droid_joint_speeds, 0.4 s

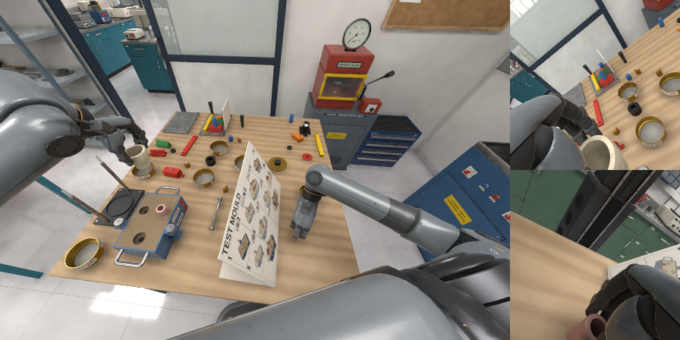R joints 2 60 -24 121 90 -94 -97, 327 -249 915, 0 1 -100, -73 69 0, 26, tips 17 26 123, 25 68 124, 6 69 125, -13 40 62. L joints 35 71 -20 130 64 -81 41, 543 214 1213, 1 0 -100, -97 26 -1, 50, tips 16 -12 124, 26 -78 125, 6 -79 125, -14 -43 56. Torso joints 780. Base. Head -14 49. Camera 126 -19 1532, 64 -16 -75, -25 -97 0

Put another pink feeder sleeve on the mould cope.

[0.04, 0.29, 0.50, 0.36, 0.57, -0.18, 0.37, 0.88, 0.000, 0.007, -0.001, 0.000, -0.006, -0.001, 0.000, -0.003, -0.001, 0.000, 0.003, -0.008, 0.01, 0.00, 0.00, 0.00, 0.00, 0.00, 0.00, 0.63, 0.000, 0.000, 0.000, 0.000, 0.000, 0.000, 0.000, 0.000, 0.000, 0.000, 0.000, 0.000, -0.001, 0.000, 0.000, 0.000, 0.00, 0.00]
